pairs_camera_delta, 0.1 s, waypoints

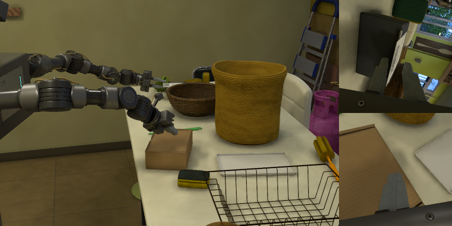R 18 71 1776, 60 43 68, 79 -22 -57, 0. L -34 -159 2576, 98 18 9, 20 -93 -32, 24. Base. Camera 800, -2 -94 -34

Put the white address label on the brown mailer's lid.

R: position x=-1 y=+0 z=+0 rotation rx=+0.1 ry=+0.0 rz=+0.1 | L: position x=+3 y=-1 z=+0 rotation rx=+0.0 ry=-0.1 rz=+0.0 | base forward=+1 left=+0 turn_left=+0.0
